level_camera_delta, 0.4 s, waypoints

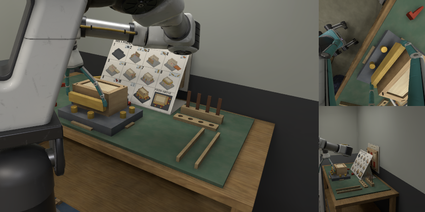R -272 360 818, 5 99 9, 46 -10 88, 175, tips 0 -111 194, 90 51 197, -90 51 197. Base. Camera 456, 3 39 92, 100 -8 0

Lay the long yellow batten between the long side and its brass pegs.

R502507504498501501499t500500500i478497507m521496507 B500500500
